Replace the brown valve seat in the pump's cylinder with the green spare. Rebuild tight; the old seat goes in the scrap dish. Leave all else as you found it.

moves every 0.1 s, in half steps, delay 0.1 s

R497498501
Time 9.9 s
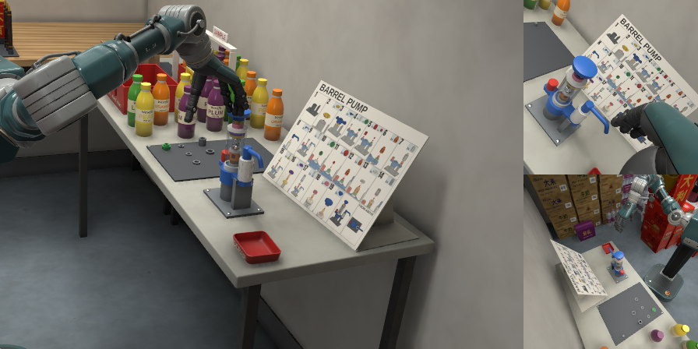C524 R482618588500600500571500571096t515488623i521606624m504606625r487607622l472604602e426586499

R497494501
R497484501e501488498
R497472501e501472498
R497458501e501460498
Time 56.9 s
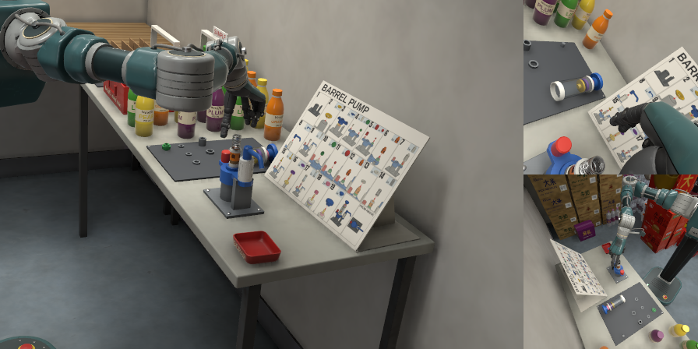C524 R496640634501600500551500586096t515488623i523606624m506606626r490540571l478538566e471584531

R497500501t500502500i500494501m500497499r500500495l501501496
R499514502t500507501i500488501m500491499r500500496l500501497
R499528502t500513501i500486501m500489500
R499542502499500502500t500515501i500488500m500487500
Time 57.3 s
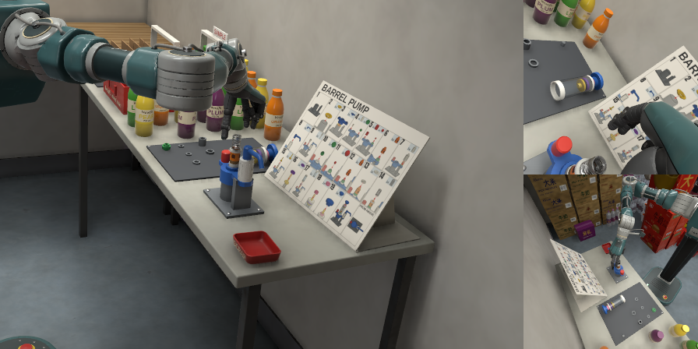C524 R496643634501600500551500586091t515493624i523596625m506600625r490540567l479539560e472584531

R497550501t500513500i500489500m500488500
R497552501t500513500i500489500m500488500
R497546501t500507500i501490500m500488500e504520500
R496536498t500506500i500495500m500495500e502520501
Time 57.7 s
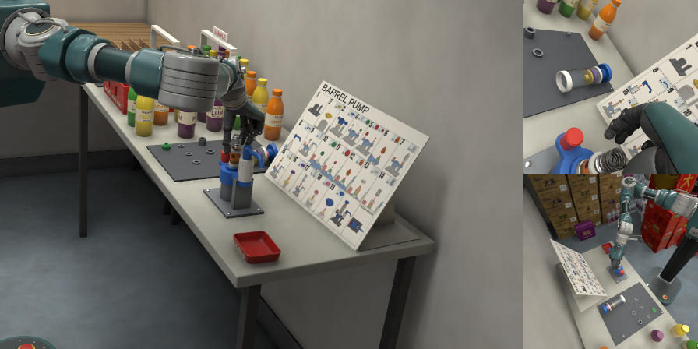C524 R497653634500600499551501586058t515510624i523581626m506585625r490540566l479539560e473585533

R496526498t500504500i500497500m500495500e500506500
R497510501501500498500i500499500m500497500
R497502501t500501500i500498500m500498500
Rt500506499i500496499m500497499r500500498l500500498
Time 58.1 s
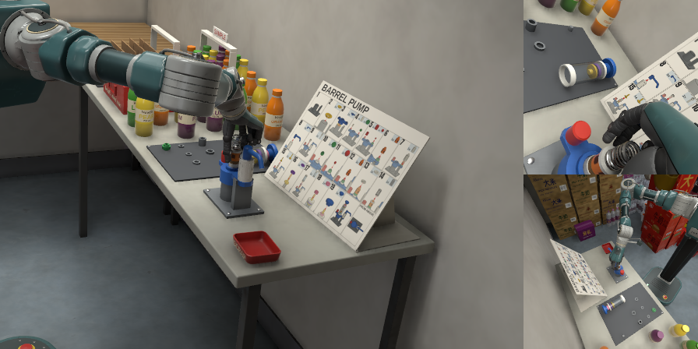C524 R496658634500600500551500586048t515515624i524577626m506578625r490540566l479539560e473587534

Rt500501500i500499500m500499500r500500499l501500500
Rt500501500i500498500m500498500
R497498501t500504500i500496500m500496500r500500501l500500501
R495498502t500504500i500495500
Rt500504500i500495500m500496500
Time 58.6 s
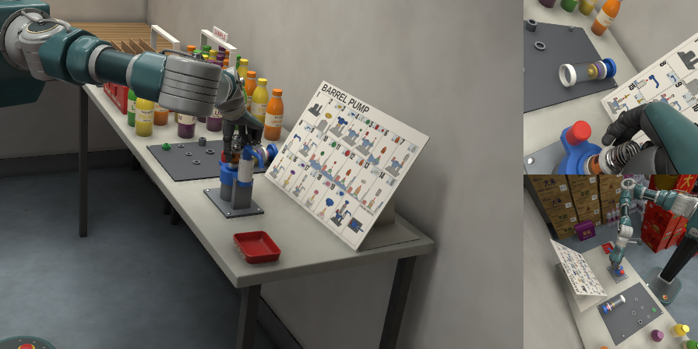C524 R496658634500600500551500586042t515518624i524574625m506576625r490540566l479539560e473587534

Rt500504500i500496500m500496500
R497498501i500495500m500496500
Rt500504500i500495500m500496500
Rt500503500i500495500m500496500
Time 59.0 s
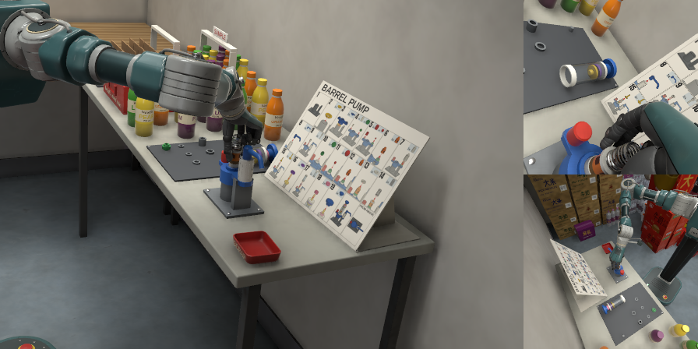C524 R496658634500600500551500586030t515523624i524567625m506570625r490540566l478539560e474587534

Rt500504500i500495500m500496500
Rt500504500i500495500m500496500
Rt500504500i500495500m500496500
Rt500499500i500499500m500496500
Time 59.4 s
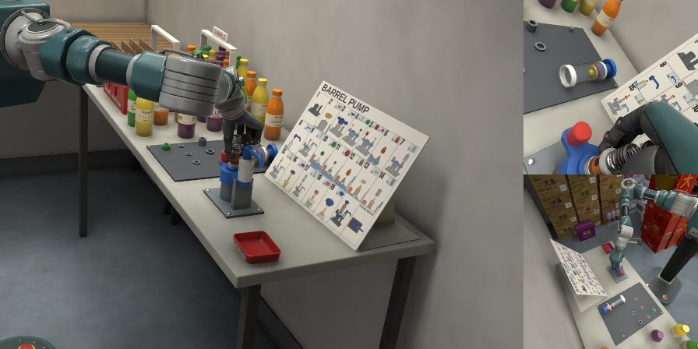C524 R496657634500600500551500586021t515527624i524561626m506565625r490540566l478539560e474587534

R498498499m500496500
R498486499i500501499m500496500
R497474501m500496500
R492466503t500501500i500499500m500501500
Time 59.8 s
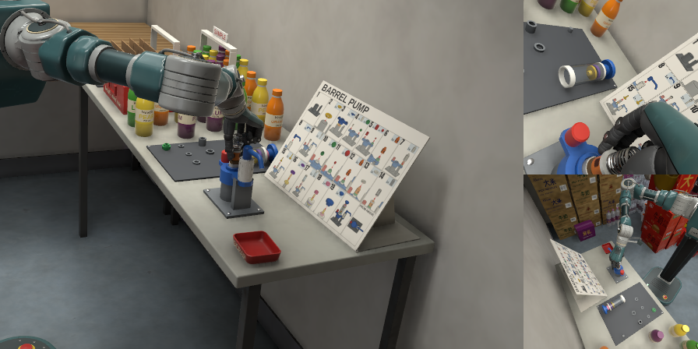C524 R496656634500600500551500586021t515525624i524561625m506560625r490540566l478539560e473587534

R486464506t500506499i499497500m500499499r500500499l501500499
R465472520t500507499r500500497l501500497
R444488539i500497499m500498499
R434508559t500506499i500496499m500497499r500500497l500500497
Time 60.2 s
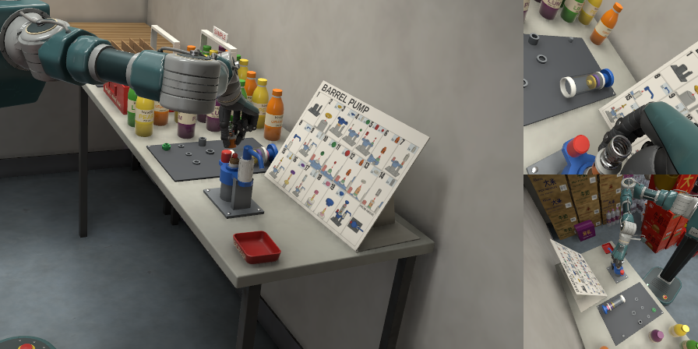C524 R492650637500600500551500586019t515527624i523561626m506560625r490540564l479539558e473586534

R435526575t501507499r500500497l500500498
R445542582t501508498i499496499m500496499r500500497l501500498
R458554582t501509498i499495499m500496499r500500497l501501498e537502604
R473566576t501510498i499494499m500495499r500500497l501501498e529514598
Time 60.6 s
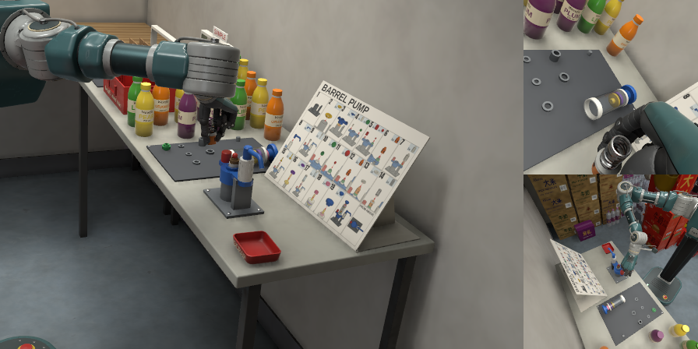C524 R479656653500600499551501586018t515528624i524560626m506560625r490540561l479539555e481584550

R482576570t500510498i499493498m500495498l500500498e521530591
R491584556t501512497m499494497r500501498l500500498e514542579
R497582541l500501498
R498570521m500495498
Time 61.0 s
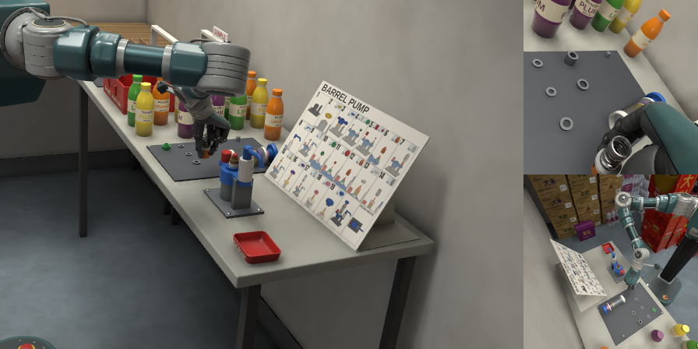C524 R476671666499600499551501586017t515527625i524559626m506559625r490540558l479540553e486589571

R499552506r500501499l500501499
R499532502
R498518499501500498500
R498508499r499501499l500501499
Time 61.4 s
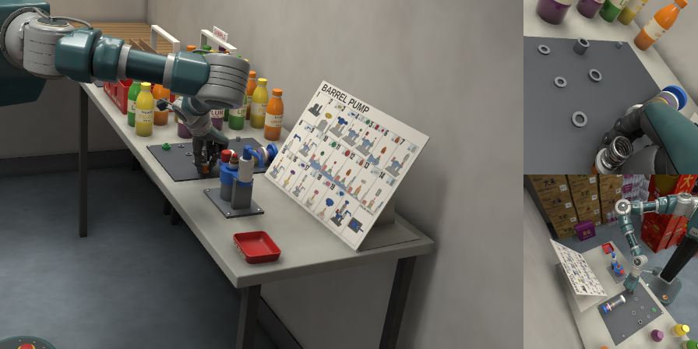C524 R477683669499600500551500586017t515528624i524559625m507559625r490541557l479541551e486596576

hold
hold
R497500501
hold
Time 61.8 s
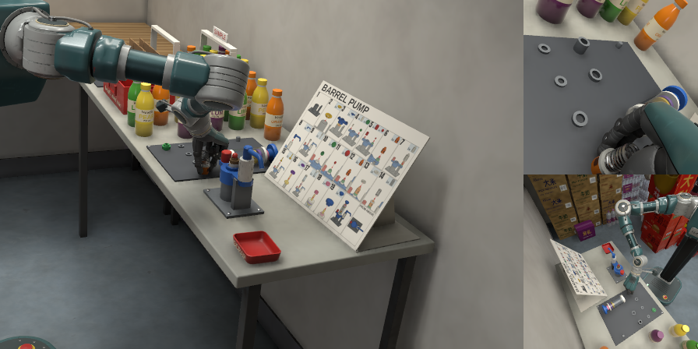C524 R477684669500600500551500586017t515528624i524559625m507559625r490542556l478542551e486597576

R498500499
hold
Rt501510497i499495498m499496498r500501500
Rt500504499i500498499m500498499
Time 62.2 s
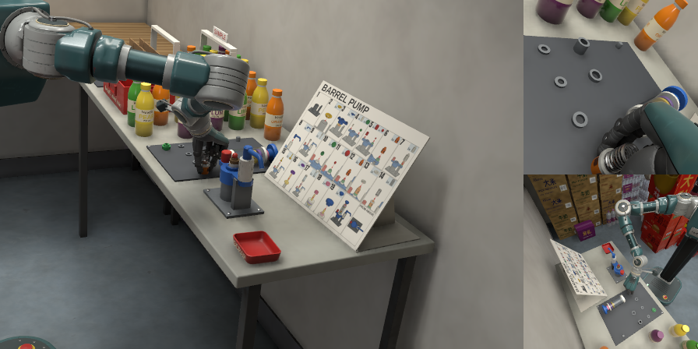C524 R477684669500600500551500586017t515528624i524559625m507559625r490542556l478542551e486597576

R497502496t500499500i500501500m500501500r500499500
Rt500499500r500499500
Rt500498500i500502500m500502500
Rt500498500i500502500m500502500
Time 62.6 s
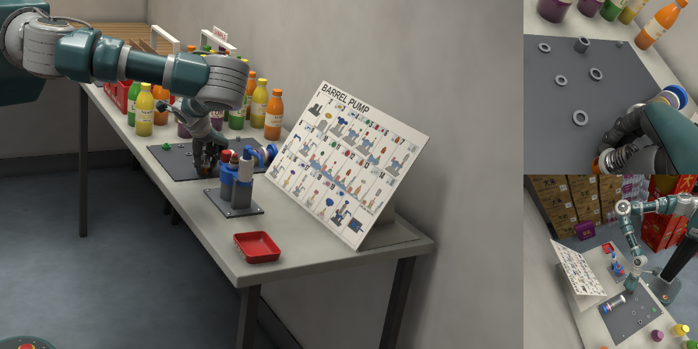C524 R476684669500600500551500586020t515526624i524560625m506560625r490542556l478542550e486597576

Rt500496500i500505500m500505500l500500501
Rt500492500i500512500m500512500r500499504l500500503
Rt500491500i500514500m500513500l500499503
R497488501t500495500m500510500r500499507l500498504
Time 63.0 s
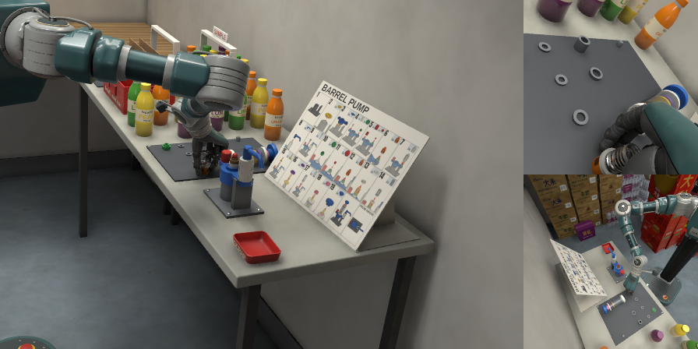C524 R477684669500600500551500586034t515520624i524569625m506569625r490541558l478542552e486597576

R497474501
R497462501r500500504l501498504
R497454501i499500500r500500502
R497438501r500500502l501499503
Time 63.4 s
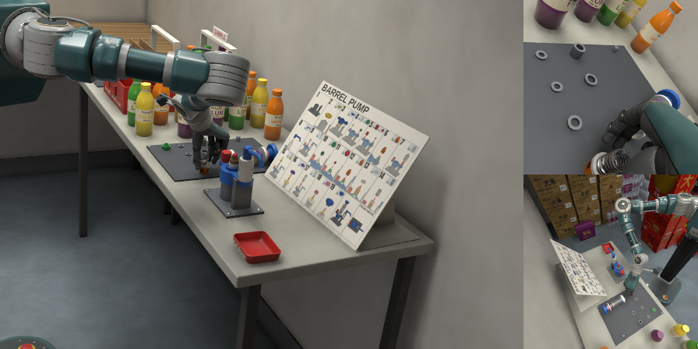C524 R476678669500600500551500586045t515517624i524576625m507576625r490540564l478539557e486595575

R499424497t500501500
R508422479e496454460
R522430457l500500501e491460439
R533440436e484472418
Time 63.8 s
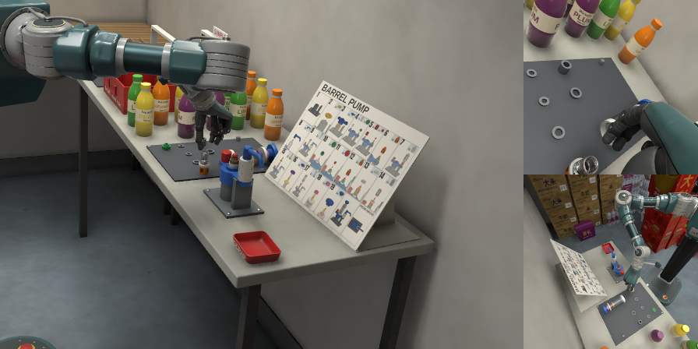C524 R478663666500600500551500586044t515517624i523576625m507576625r490540566l479539559e486587570

R540448422e476482402
R545456415e469492399
R546464414
R542476418
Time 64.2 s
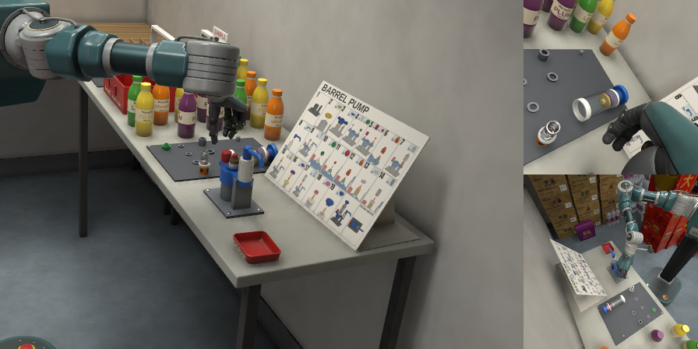C524 R488653649500600500551500586044t515517624i523576625m507576625r490540566l479539560e481583550

R539490423
R530510446
R518528469
R504534488
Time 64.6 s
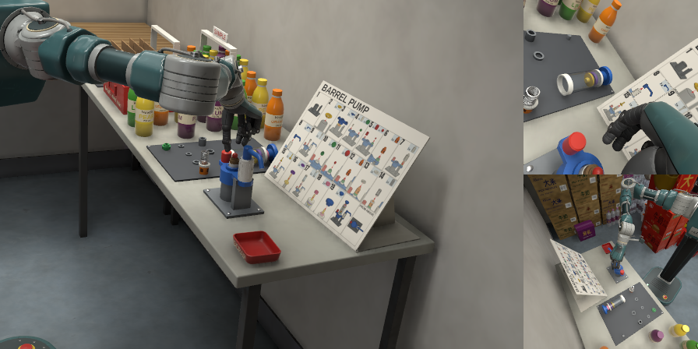C524 R496652635500600500551500586044t515517624i523576625m507576625r490540566l479539560e473587534

R499530497
R497518501
hold
hold
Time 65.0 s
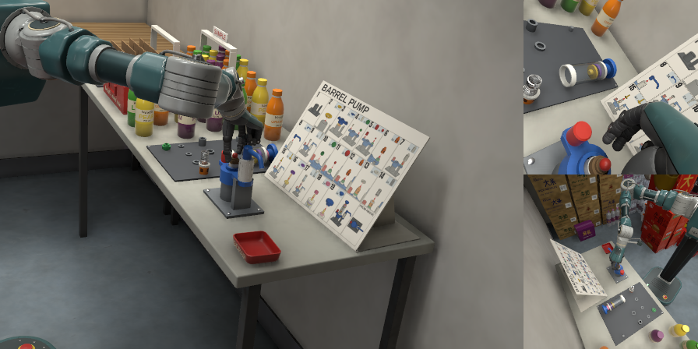C524 R496658634500600500551500586044t515517624i523576625m507576625r490540566l479539560e473588534

R496498500
Rt500502500i500499500m500499500
Rt500505500i500495500m500495500
R498498499
Rt500504500i500495500m500495500
Rt500504500i500495500m500495500
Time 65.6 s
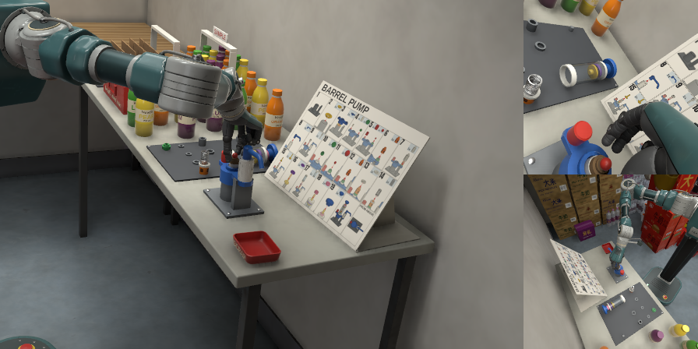C524 R496658634500600500551500586037t515521624i523572625m506572625r490540566l479539560e473588533

Rt500504500m500495500
Rt500504500i500495500m500495500
Rt500504500i500495500m500495500
Rt500504500i500495500m500495500
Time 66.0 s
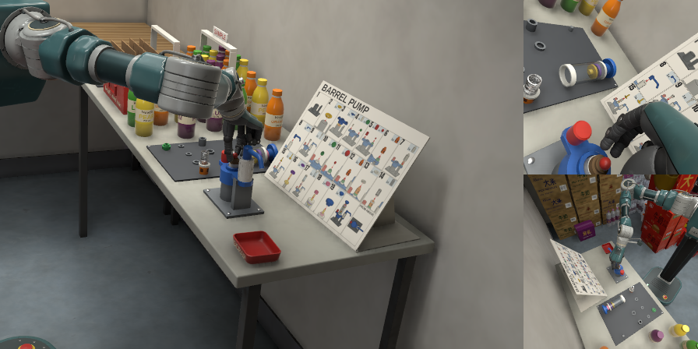C524 R496658634500600500551500586027t515525624i523567625m506567625r490540566l479539560e473588533

Rt500505500i500495500m500495500
Rt500505500i500495500m500495500
Rt499505500i500495500m500495500
Rt499505500i500496500m500496500
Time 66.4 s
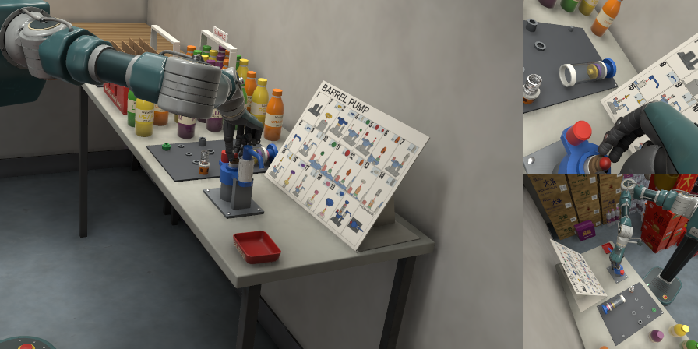C524 R496658634500600500551500586015t516531625i523560625m506560625r490540566l479539560e473588533

Rt500505500
Rt501503499i500498499m500499499r500500499l500501499
Rr500500498l500501498
Rr500500497
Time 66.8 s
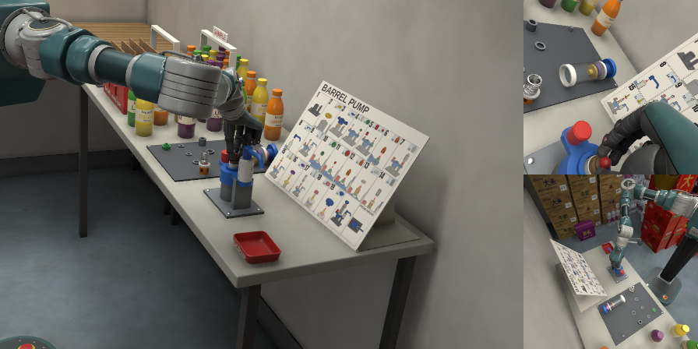C524 R496658634500600500551500586009t515534625i524558626m506557625r490540566l478539559e473588533

Rt500505499i500497500m500497500l501500498
Rr500501498
R496496500
R496494500
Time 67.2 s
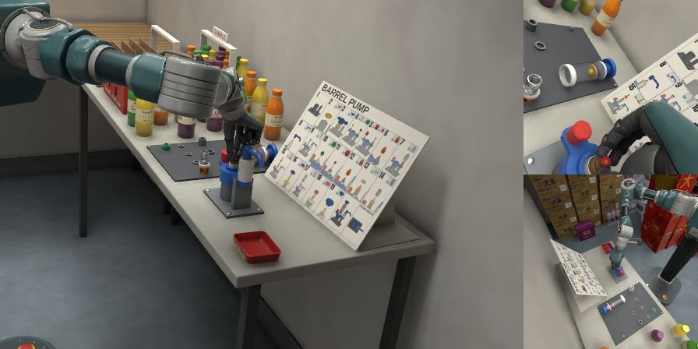C524 R496658634500600500551500586008t515534625i524557626m507556625r490540563l479539557e473588533

R497492501
R497490501
R498492499
hold
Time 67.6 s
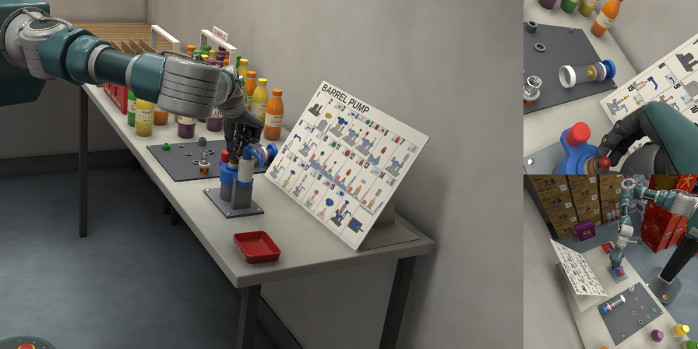C524 R496656634500600500551500586008t515534625i524557626m507556626r490541562l479539557e473588533

hold
hold
R491486509
R482476522
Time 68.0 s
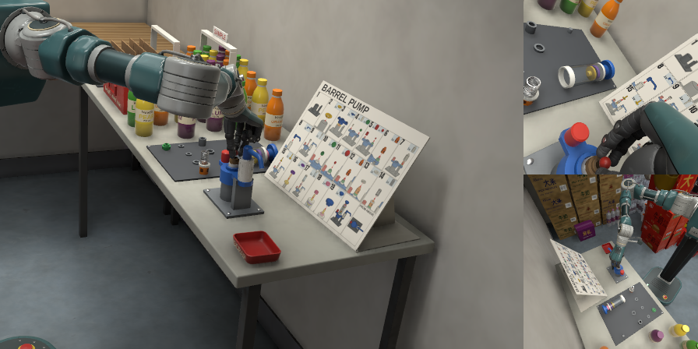C524 R496656634500600500551500586008t515534625i524557626m507556626r490541562l479539557e473588533

R464480544t501504499i499497499r500500499l500500499e519482532
R449490564500500500500e531478558
R441498580e537480577
R438506583e536486588
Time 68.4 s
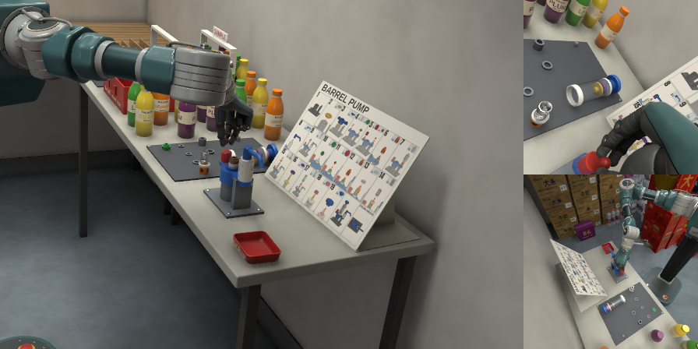C524 R488652645500600500551500586008t515534625i524557626m507556626r490541561l479540556e477584540

R436510582e532488595
R438512583
R438514583
R436518582
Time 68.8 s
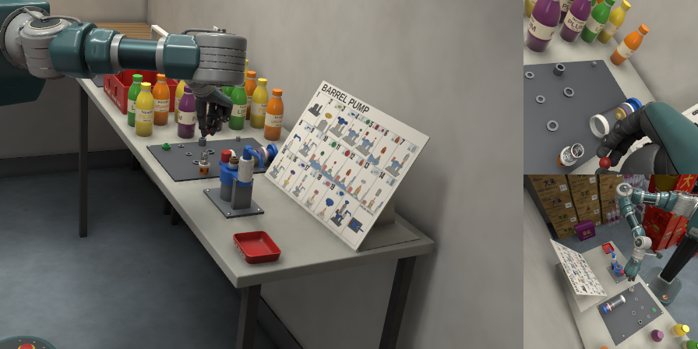C524 R475655662500600500551500586008t515534625i524557626m507556626r490541561l479539556e484582562

R437518580e507506605
R439520581
R439522581
R439524581
